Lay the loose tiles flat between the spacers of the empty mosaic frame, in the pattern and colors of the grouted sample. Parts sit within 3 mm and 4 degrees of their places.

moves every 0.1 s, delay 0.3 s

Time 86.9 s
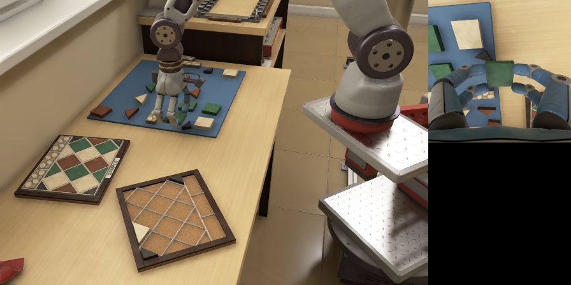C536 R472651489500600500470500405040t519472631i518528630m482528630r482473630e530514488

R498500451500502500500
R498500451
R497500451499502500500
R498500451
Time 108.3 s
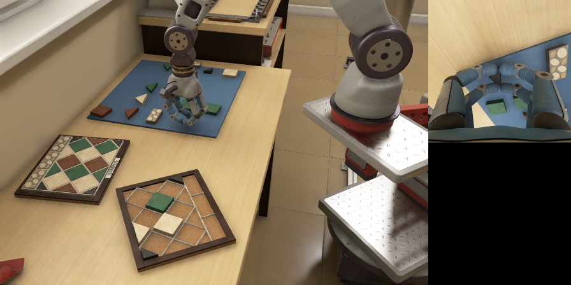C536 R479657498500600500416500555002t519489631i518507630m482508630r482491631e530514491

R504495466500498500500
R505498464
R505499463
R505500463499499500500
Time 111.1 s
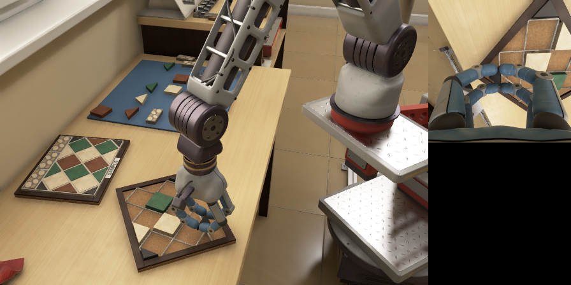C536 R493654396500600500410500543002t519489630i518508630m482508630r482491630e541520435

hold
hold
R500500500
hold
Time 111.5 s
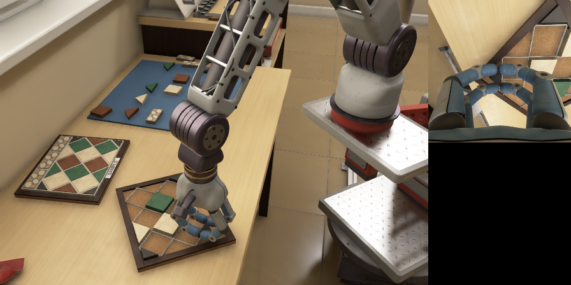C536 R493657394500600500409500541002t519489630i518508630m482508630r482491630e540522434

hold
R499504500500501500500
R499509501500502500500
R499511501
R500510500
R500508499
R500505500
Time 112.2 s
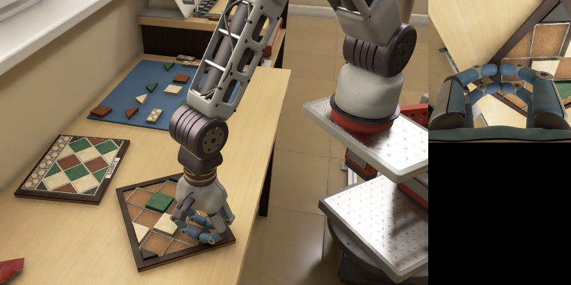C536 R493659395500600500410501543002t519489630i518508631m482508630r482491630e539523433

R500503500
R500501500
hold
hold
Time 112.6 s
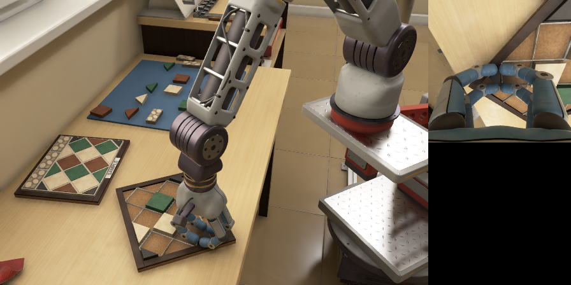C536 R493662394500600500410501543002t519489630i518508631m482508630r482491630e537525432

Rt500501499i500499499m500499499r500503498
R500501500t500501500i500499500m500499500r500501500
R500500500t500499500i500501500m500501500r500499500
R500498500
R500493501t500498500i500502500m500502500r500498500
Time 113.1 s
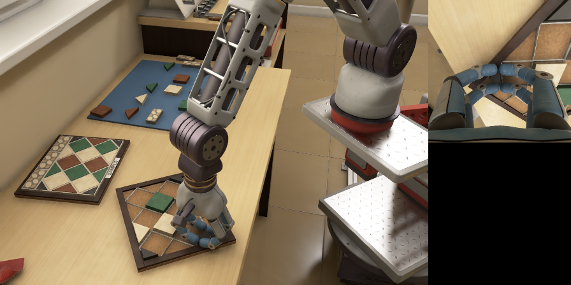C536 R493662394500600500410501543002t519489630i518508631m482508630r482491630e537525432

R500488503t500497500i500504500m500504500r500497500
R500481510500502500500t500494500i500508500m500507500r500494500
R500477519500503500500t500492501i500510500m500510500r500491500
R500480533501504500500t500490501i500511500m500511500r500489500
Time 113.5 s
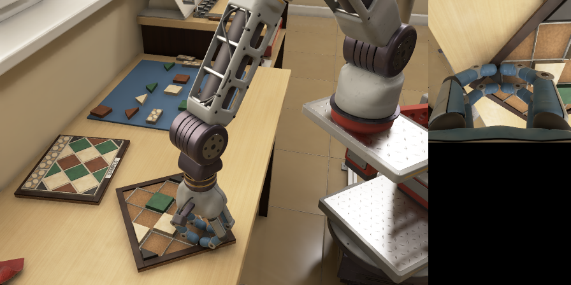C536 R493661395500600500410501543004t519488630i518509631m482509630r482490631e538524432

R500487545501504500500t500491501i500510500m500510500r500490500
R500493552500504500500t500495501
R500497555500505500500t500499500
R500500556500505500500t500501499
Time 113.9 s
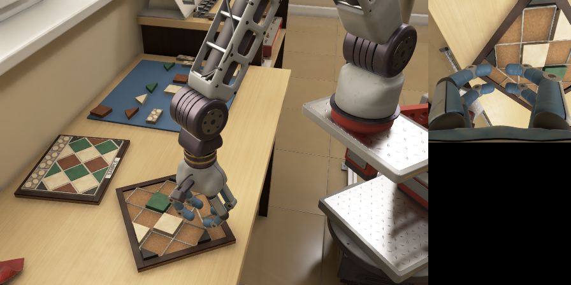C536 R493653403500600500411500546023t519479631i518518631m482519630r482481631e541517440

R500500556500504500500
R500500556501504500500
R500500556501504500500
R500500555501504500500
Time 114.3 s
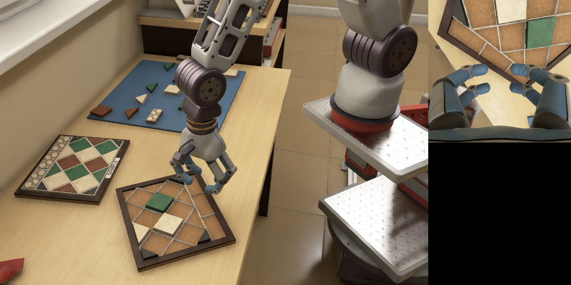C536 R493651426500600499415500552034t519475631i518525631m482525630r482475631e541511453

R500500556501504500500
R500500556500504500500
R500500556500504500500
R500500555501504500500
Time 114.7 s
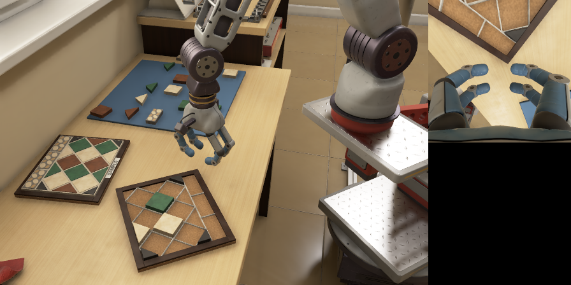C536 R493651451500600500418500557034t519475631i518525631m482525630r482475631e541508466

R500500555501504500500
R499500556501504500500
R499500556501504500500
R500500556501504500500
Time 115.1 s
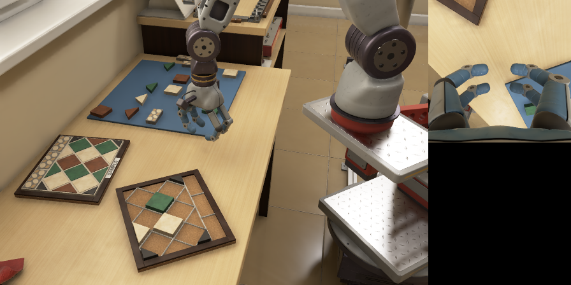C536 R493651475500600499422500562034t519475631i518525631m482525630r482475631e540506479

R500500556501505500500
R500500556501505500500
R500500556500504500500
R499500556500504500500
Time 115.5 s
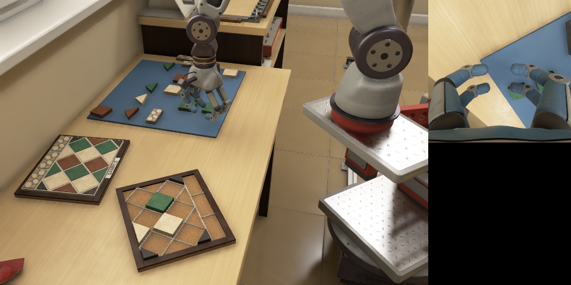C536 R493651500500600499426500567034t519475631i518525631m482525630r482475631e540507492

R500500555501504500500
R500500555501504500500
R500500556501504500500
R500500556501504500500
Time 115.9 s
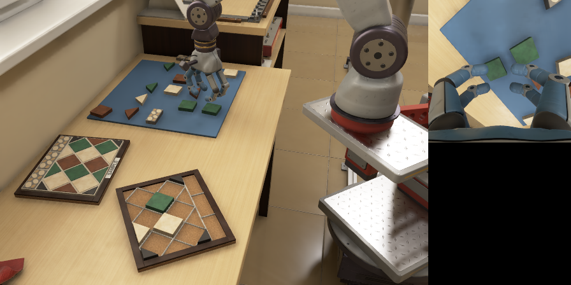C536 R493651524500600499430501572034t519475631i518525631m482525630r482475631e541509506

R499500556501504500500
R499500556501504500500
R500501555500504499500
R500503553500504500500
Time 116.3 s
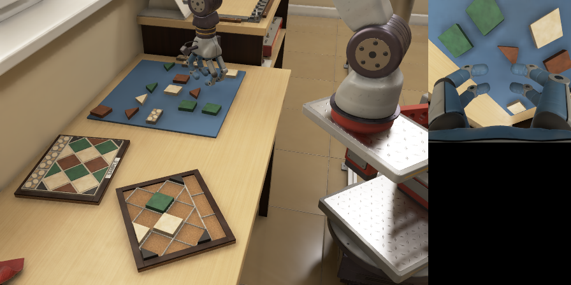C536 R493651548500600499435500576034t519475631i518525631m482525630r482475631e541512518

R500505550501505500500
R500509540501505500500
R499513528501504500500
R499512515501504500500
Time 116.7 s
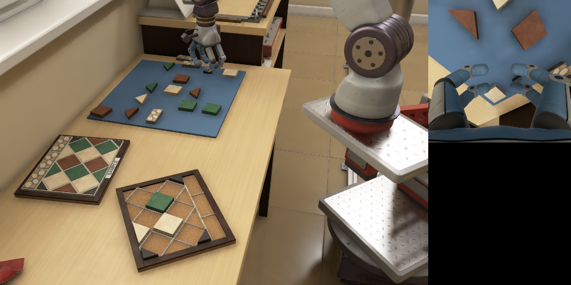C536 R493651572500600499439501580034t519475631i518525631m482525630r482475631e541519531

R500509507501504500500
R500505502
hold
hold
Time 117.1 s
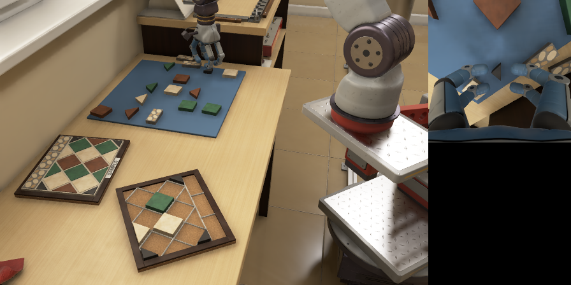C536 R493656585500600500445500583034t519475631i518525631m482525630r482475631e540526539

hold
hold
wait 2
R501502500t500504500i500496500m500497500r500503500
R503504500t500505500i500493500m500493500r500507500
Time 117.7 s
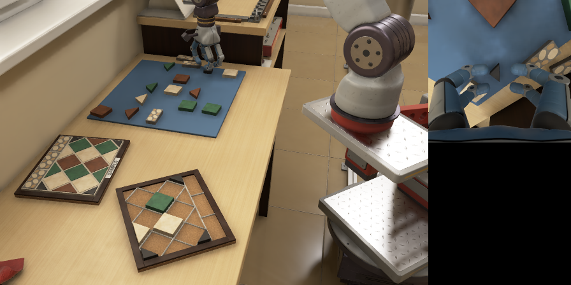C536 R493657586500600500447500585034t519475631i518525631m482525630r482475631e540526539

R503506500i500495500m500495500r500505500
R503506499499499500500t500503500i500495500m500495500r500505500
R502508499i500495500m500495500r500505500
R501509500t500502500
R499508500t500503500r500503500
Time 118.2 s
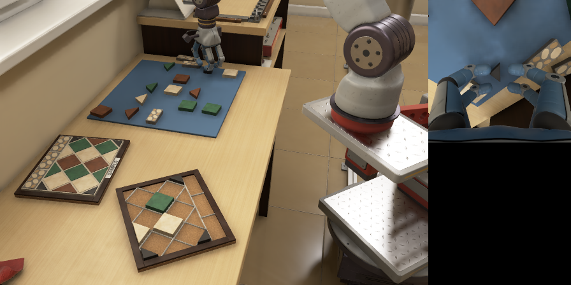C536 R494659586500600500447500585024t519480630i518520631m482520630r482480631e540527540

R499504500t500499500r500501500
R500502500t500501499i500496498m500496498r500504498
Rt500501500i500499500m500499500r500501500
Ri500499500m500499500r500501500
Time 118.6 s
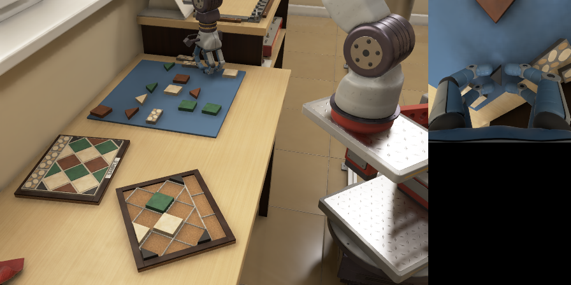C536 R495662586500600499446501584018t519482631i518516631m482516630r482484631e539529541

Rt500503499i500497499m500497499r500503499
Rt500502500i500499500m500499500r500501500
Rt500505501i500496501m500496501r500504501
Rt500504501i500496501r500504501
Rt500505500i500496500m500496500
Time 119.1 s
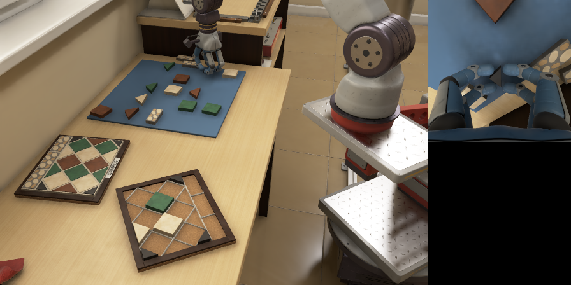C536 R495663586500600500446501584011t519485630i518512630m482512629r482487630e538529542

Rt500504500i500495500m500495500r500505500
Rt500504500i500495500m500495500r500502500
Rt500500499i500498499m500498499r500502499
Rt500502497i500496496m500496496r500505496
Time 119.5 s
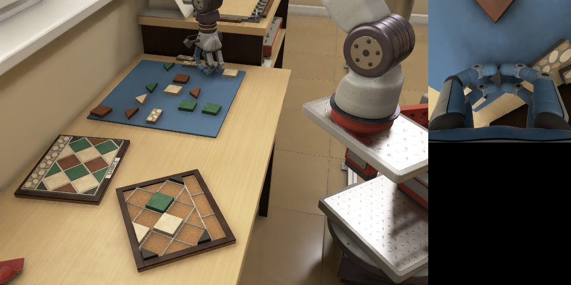C536 R495663586500600500446501584003t519490631i518509631m482509631r482491631e538529542

hold
Ri500497498m500497498r500505497
hold
hold
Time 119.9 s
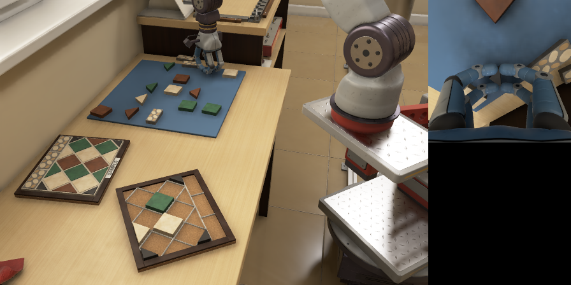C536 R495663586500600499446501584001t519490630i518507630m482508630r482491631e538529541

R500498500
R500495500
R500492499
R499489498500499500500
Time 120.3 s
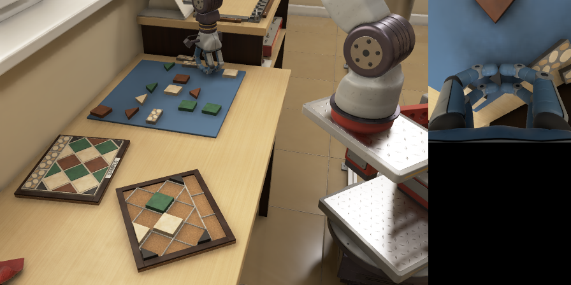C536 R495663586500600499446501584001t519490630i518508630m482509630r482491631e538529542

R498485495500495500500
R497482490500490500500
R495483482500484500500
R493486475500479500500
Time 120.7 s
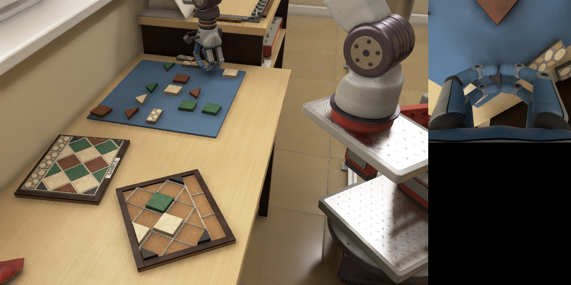C536 R494659585500600500445500584001t519490630i518507630m482509630r482491631e539527540

R491490469500477500500
R490494466500478500500
R490498465500478500500
R491500465499477500500
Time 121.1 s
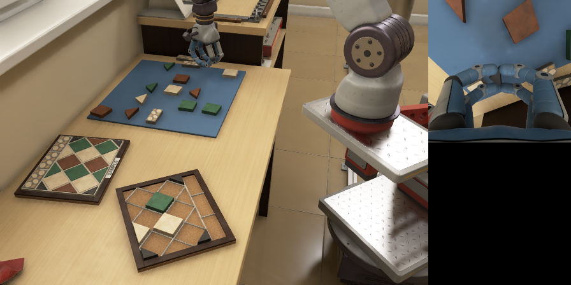C536 R492652576500600500425500566001t519490630i518507630m482509630r482491631e541521534

R490500465499477500500
R490500465499477500500
R490500465500477500500
R491500465500478500500
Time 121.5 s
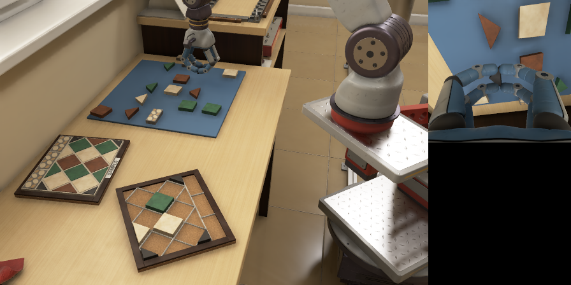C536 R488651561500600500407500537001t519490630i518507630m482509630r482491631e539518525

R490500465499478500500
R490500465499477500500
R490500465500477500500
R491500465500478500500
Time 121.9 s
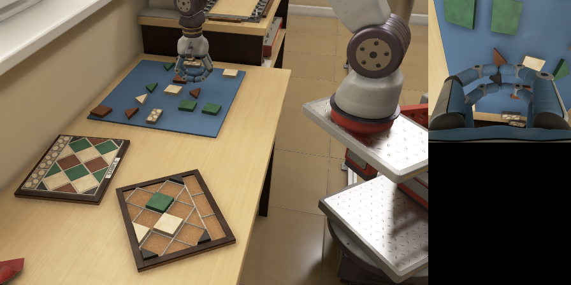C536 R483651546500600500400500504001t519490630i518507630m482509630r482491631e536516517

R491500465499478501500
R490500465499477501500
R490500465499477500500
R490500465500477500500t499502499i500498499r500505496
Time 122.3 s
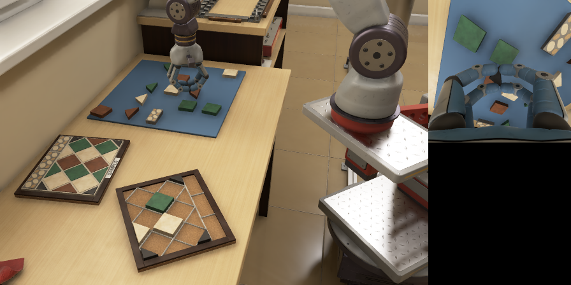C536 R479651530500600500405501470001t519490630i518507630m482509630r482491631e534515509

R490500466500478500500
R490500465499478500500
R490500465499477500500
R490500465500477500500
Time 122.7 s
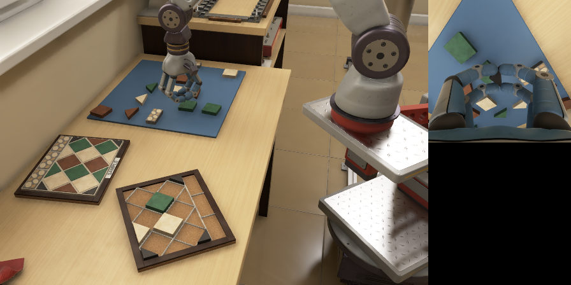C536 R474651515500600500420500439002t519490630i518508630m482509630r482491631e532514501

R490500465500478500500
R490500465499478500500
R490500465499477500500
R490500465499477500500
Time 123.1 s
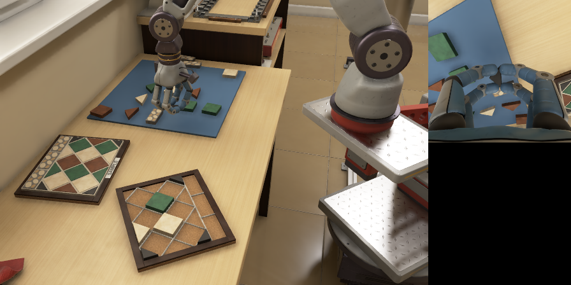C536 R470651500500600500445500416002t518490631i518508630m482509630r482491631e529515493

R490500465500477500500
R491500465500477500500
R490500465499478501500
R490500465499478500500
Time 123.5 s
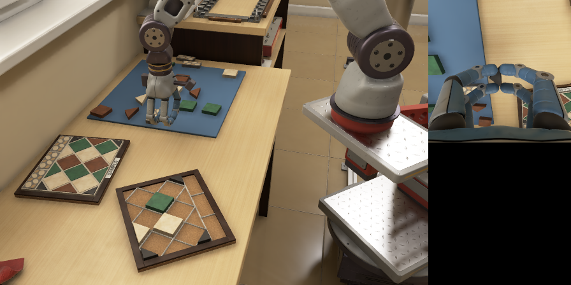C536 R466651485500600500477500403002t518490631i518508630m482509630r482491631e527516485

R490500465500477500500
R490500465500477500500
R490500466499478500500
R491500465499478500500
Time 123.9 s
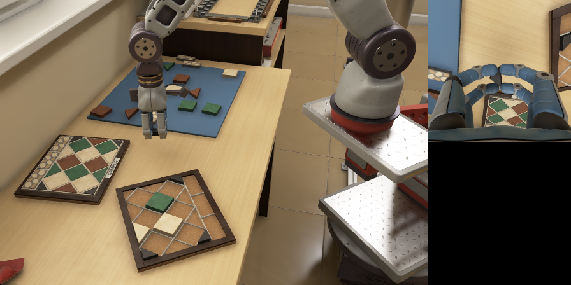C536 R462651471500600500506500400002t518490631i518508630m482509630r482491631e525518477

R490500465500477501500
R490500465500477501500
R490501465499478500500
R490501465499478500500
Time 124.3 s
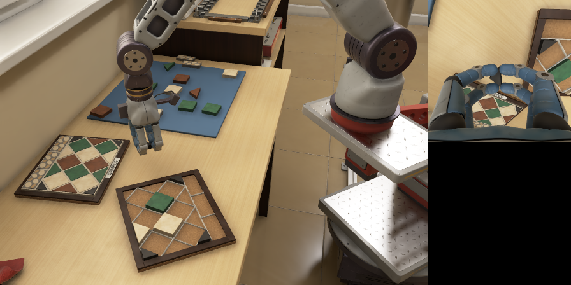C536 R457651454500600500544500410002t518490631i518508630m482509630r482491631e523521469

R491503466500477500500
R491505468500477500500
R492508474500479500500
R494510480499481500500
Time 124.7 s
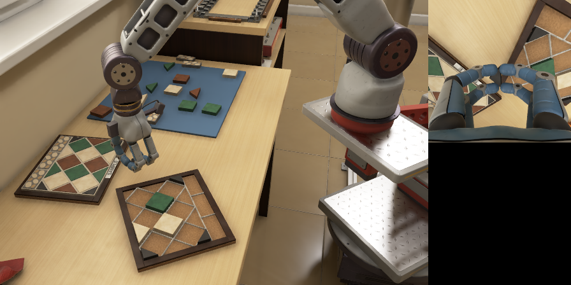C536 R453651441500600500568500427002t518490631i518508630m482509630r482491631e521526461

R497510488499486500500
R499508494500492501500
R500505499
R500502500
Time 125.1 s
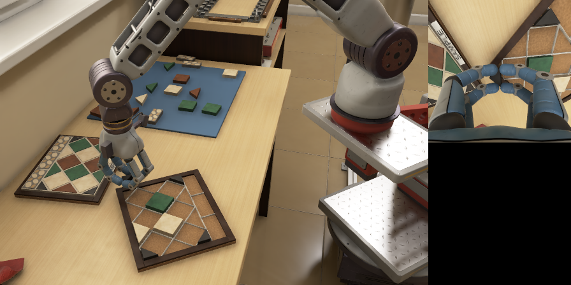C536 R449655429500600500589500455002t518490631i518508630m482509630r482491631e518531454

hold
hold
hold
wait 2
R501503500
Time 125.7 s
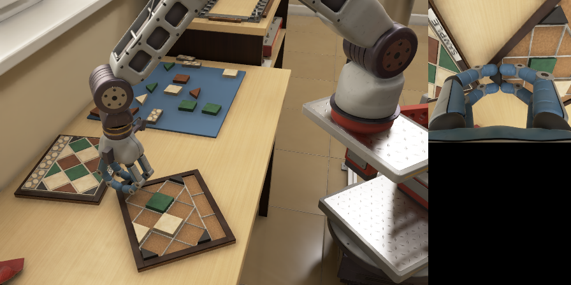C536 R449657428499600500591500459002t518490631i518508630m482509630r482491631e517533453

R502506500500501499500
R502508500
R500507500
R500507500
R500507500
R500506500
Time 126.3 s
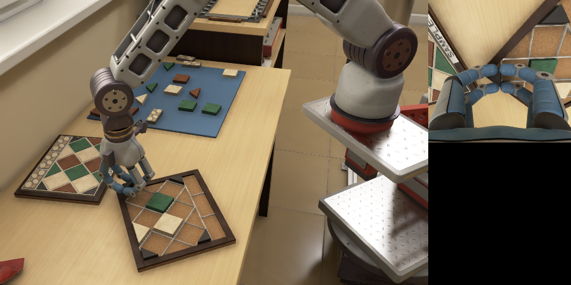C536 R450659428500600500591500458002t518490631i518508630m482509630r482491631e517534453

R500505500
hold
hold
Ri499498499m499497499r499506496
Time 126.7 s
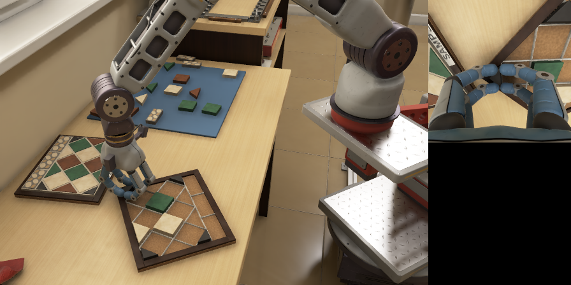C536 R450662428500600500591500458002t518490631i518508630m482509630r482491631e516536452

hold
Ri499498500m499498500r499504498
R500501500t500501500i500499500m500499500r500501499
R500502500t500499500i500501500m500501500r500499500
R500501500
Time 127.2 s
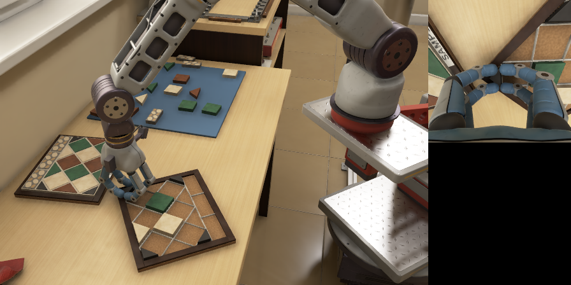C536 R450662428500600500591500458002t518490631i518508630m482509630r482491630e515536452

R500499500t500498500r500499500
R500493501i500502500m500502500r500498500
R500488503500501500500t500497500i500505500m500504500r500496500
R501482508500505500500t500494500i500508500m500507500r500493500
